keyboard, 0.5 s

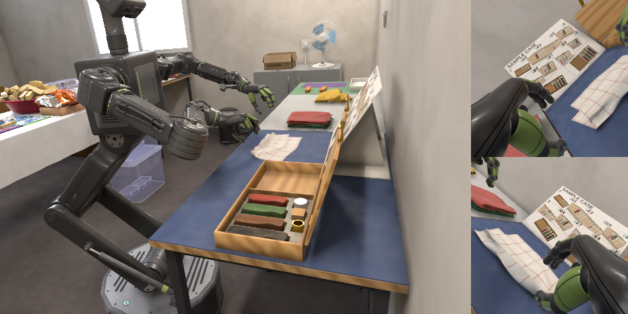R 16 375 1134, 49 86 15, 86 -50 10, 42, tips 15 18 124, 24 75 125, 7 76 125, -10 40 66, -21 40 59. L 101 340 1377, 39 85 -36, -60 53 60, 60, tips 15 -9 124, 24 -85 125, 6 -84 125, -10 -40 66, -21 -39 60. Base. Camera 446, -3 37 93, 100 9 0

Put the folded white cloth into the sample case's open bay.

R> d47 f7 w17 k7 q25 j12 L> d1 r2 w4 i1 x1
